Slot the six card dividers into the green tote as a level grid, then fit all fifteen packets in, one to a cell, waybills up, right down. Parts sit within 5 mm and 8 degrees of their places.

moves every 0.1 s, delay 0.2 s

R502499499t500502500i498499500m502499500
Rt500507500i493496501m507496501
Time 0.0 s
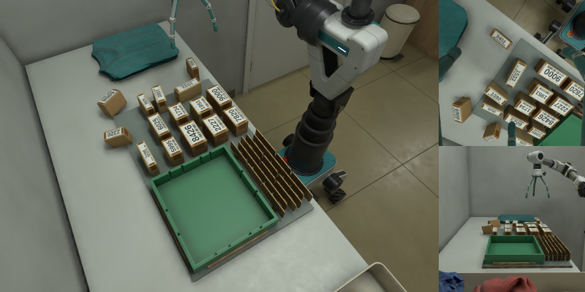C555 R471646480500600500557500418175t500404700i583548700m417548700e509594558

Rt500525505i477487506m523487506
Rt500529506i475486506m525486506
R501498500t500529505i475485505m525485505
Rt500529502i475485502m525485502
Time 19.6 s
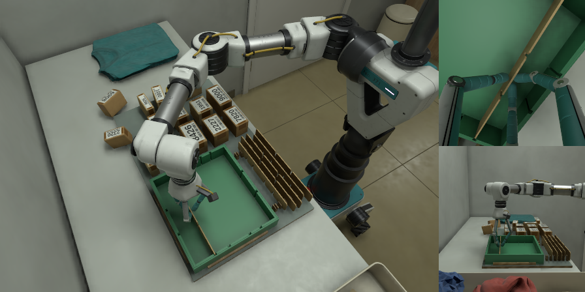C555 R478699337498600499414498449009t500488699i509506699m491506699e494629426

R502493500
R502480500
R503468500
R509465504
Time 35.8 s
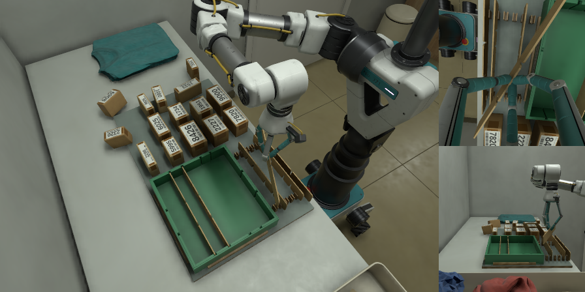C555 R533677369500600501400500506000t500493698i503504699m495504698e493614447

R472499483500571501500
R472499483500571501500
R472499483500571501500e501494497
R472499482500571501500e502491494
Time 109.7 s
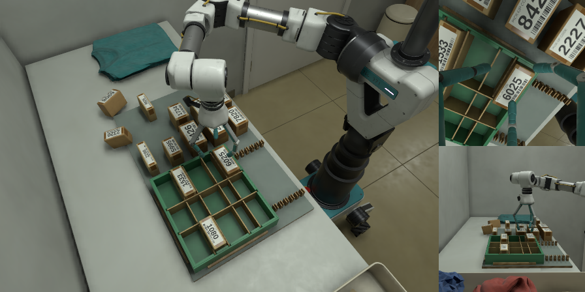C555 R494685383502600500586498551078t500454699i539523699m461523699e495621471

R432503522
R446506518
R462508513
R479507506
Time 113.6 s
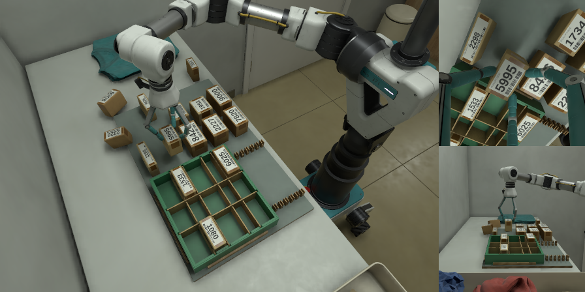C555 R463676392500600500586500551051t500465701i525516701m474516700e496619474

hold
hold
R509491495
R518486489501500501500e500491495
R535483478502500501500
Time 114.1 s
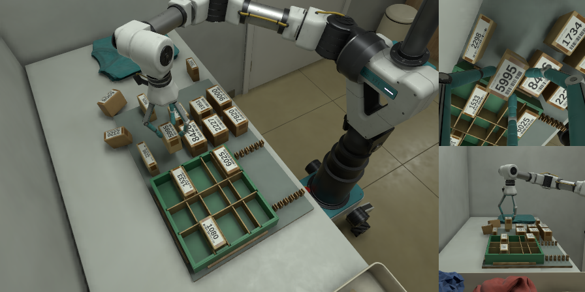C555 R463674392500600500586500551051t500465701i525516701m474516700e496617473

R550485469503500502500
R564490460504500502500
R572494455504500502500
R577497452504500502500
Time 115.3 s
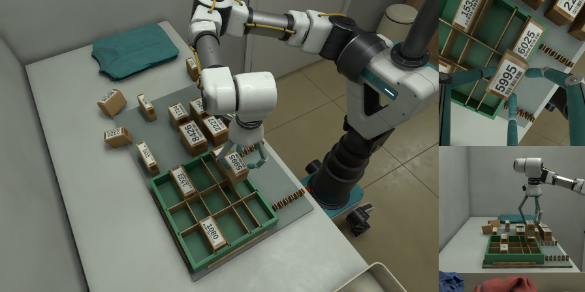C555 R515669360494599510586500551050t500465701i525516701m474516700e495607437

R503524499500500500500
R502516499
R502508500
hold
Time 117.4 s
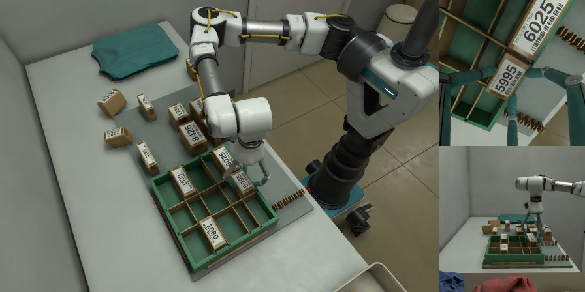C555 R519692359500600501586499551050t500465701i525516701m474516700e493620442

R502500500
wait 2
Rt500502500i500499500m500499500
R501499500t500501500i500500501m500500501
R501497500t500499500i501500500m499500500
R501494500i501500500m499500500
R501482501t500499499i502500499m498500499
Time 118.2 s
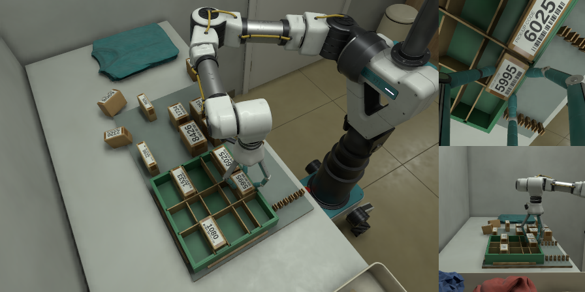C555 R519693359500600501586499551054t500463701i526517701m473517700e493621443

R501471504t500498500i503501500m498501500
R499469515t500493499i511504499m491504499
R496476530500499500500t500489499i513506499m488506500
R491487550t500490499i513506499m487506500
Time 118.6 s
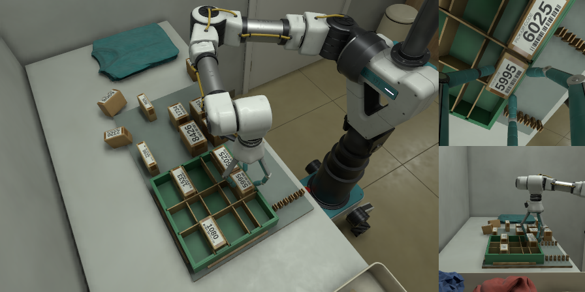C555 R519688360500600501586499551058t500461701i528518701m471518700e493618444

R488493567500499500500t500496500m493503500
R486497579i503501500
R486498585500499500500t500501500e522510592
R486499587e531509595
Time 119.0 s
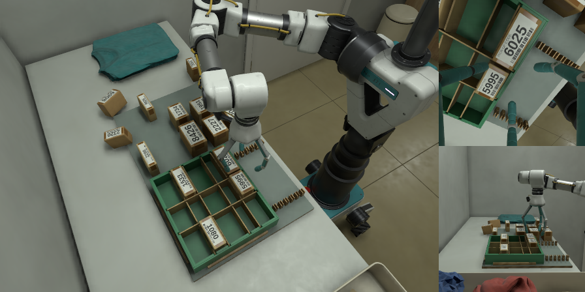C555 R516683372500600501586499552085t500450700i542524700m458524700e493618457

R486499587501499500500
R486499587501499500500
R485499586
R485499586501499500500
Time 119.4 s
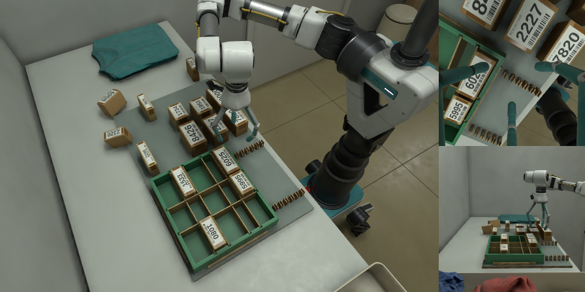C555 R511683400500600500585500553085t500451700i542525700m458524700e501620487

R486499586
R487501582501498500500
R488505576
R490510560
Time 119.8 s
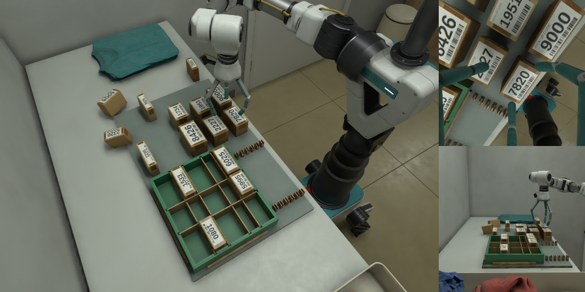C555 R505683428500600500585500553085t500451700i542524700m458524700e519626514

R493512542
R497509523
R499505510
R500501503500500501500
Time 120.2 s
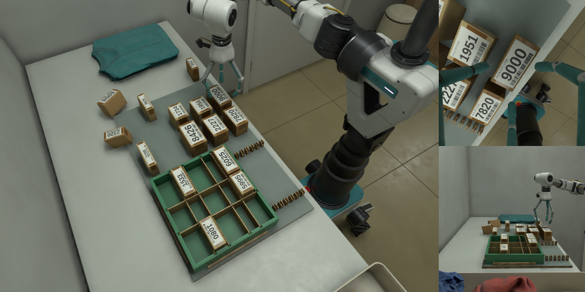C555 R501687450500600500584500555085t500451700i542524700m458524700e538630529

hold
hold
hold
R502507499
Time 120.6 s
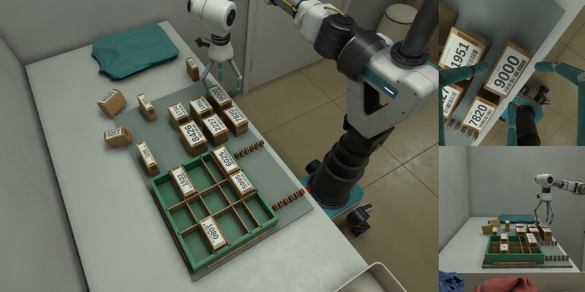C555 R500688452500600500584500555085t500451700i542524700m458524700e539630530

R502515500
R502519500
R501517500
R501511500
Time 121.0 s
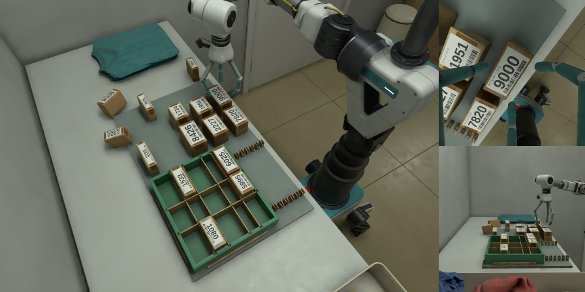C555 R500689452500600500584500555085t500451700i542524700m458524700e540630530

hold
hold
R501499499
hold
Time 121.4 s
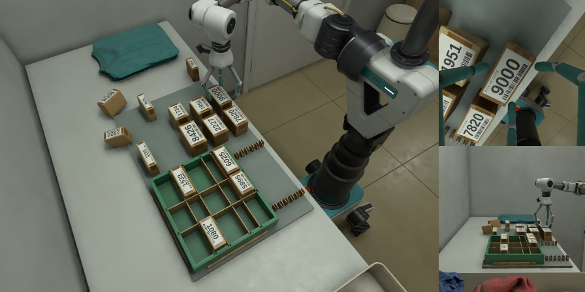C555 R500694452500600500584500555085t500451700i542525700m458524700e540631531

hold
hold
Rt500513500i491494500m509495500
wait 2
Rt500509499i494497499m505496499
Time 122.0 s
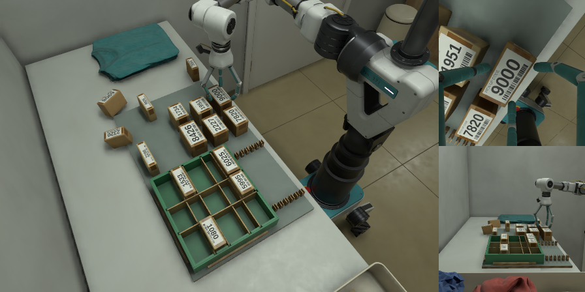C555 R500694452500600500584500555074t500458700i538522700m462522700e540631531

Rt500513498i492495499m507494499
Rt500517497i489492498m509492498
Rt500520496i488489498m510490498
Rt500522496i487486498m511487498
Rt500523495i486483497m513484497
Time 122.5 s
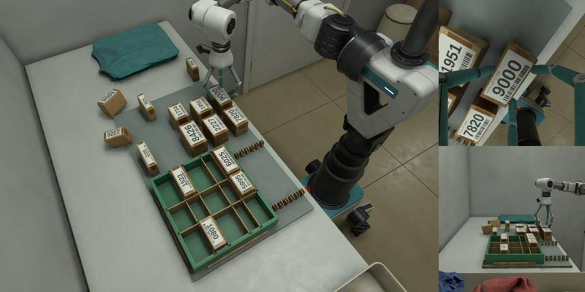C555 R500694452500600500584500555066t500463700i534522700m466522700e540631531

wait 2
R501489499
R501478499
R501461499
R502451500
R502450500
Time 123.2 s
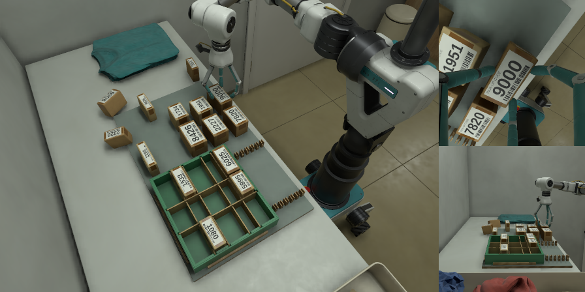C555 R500692452500600500584500555065t500463700i533522700m466521700e540630530

R502458500
R502473499
R501485499
hold
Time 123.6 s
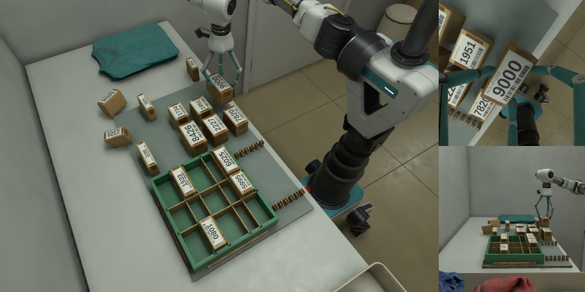C555 R500678452500600500584501555065t500463699i533522700m466521700e538629529

hold
hold
hold
R499492493
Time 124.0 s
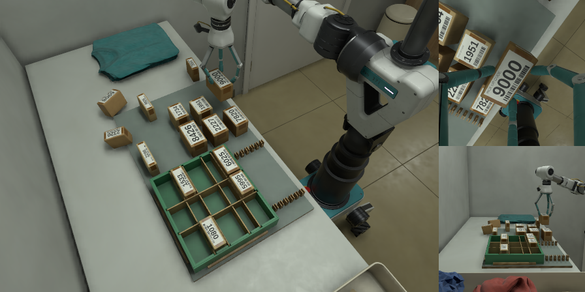C555 R500674452500600500584500555065t500463699i533522700m466521700e536629528

R495485483
R488480466500500499500
R481481449
R476487435499500499500e447483454
R472493426499501499500e447482447
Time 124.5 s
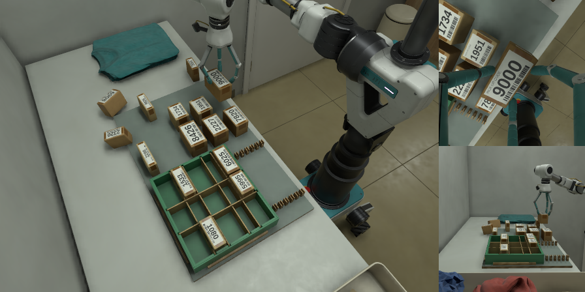C555 R498670446500600500584500555065t500463699i533522700m466521700e527627521

R471496423498501499500e451482443
R470498422e454484438
R469498421498501500500e459488437
R470498421498501500500e463489433
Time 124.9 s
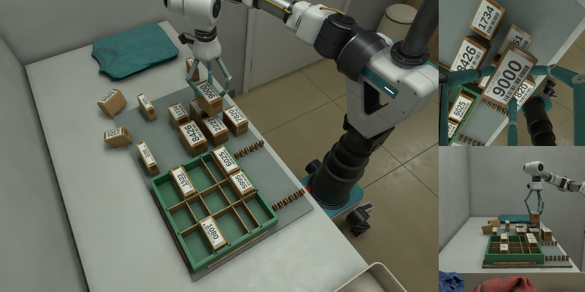C555 R490668426502600499584499554065t500463699i533522700m466521700e514622507

R471499421498501500500e468490432
R470499421498501500500
R470499421498501500500
R470498421498501500500
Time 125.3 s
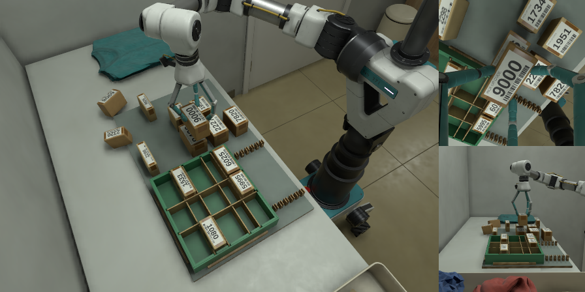C555 R480668401504600498585498553065t500463699i533522700m466521700e501618485

R470499422498501500500
R471499424498501500500
R475500435498500500500
R481503448
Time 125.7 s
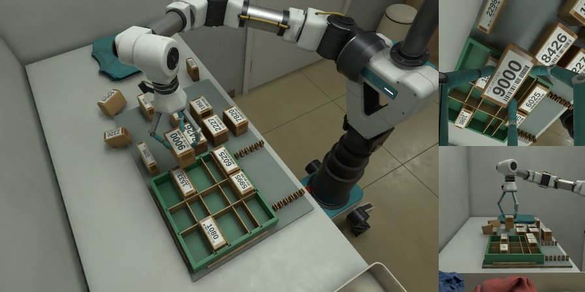C555 R470668375505600496585498552065t500463699i533522700m466521700e494615460

R488514467498500501500
R494524483
R498529494
R500525499
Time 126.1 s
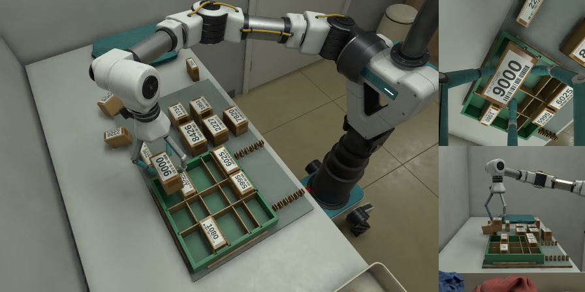C555 R463670356506600495585497552065t500463699i533522700m466521700e493615441

R501516499
R502508500
hold
hold
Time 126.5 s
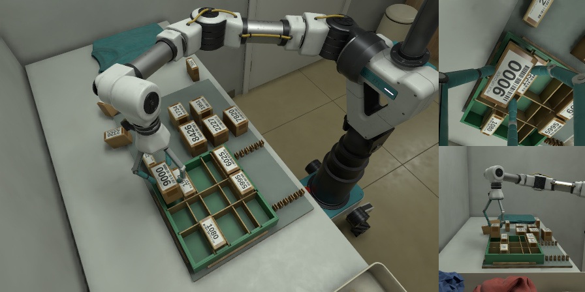C555 R462679355505600494585498552065t500463699i533522700m466521700e493619441

hold
R502504499
R502508499
R501509501
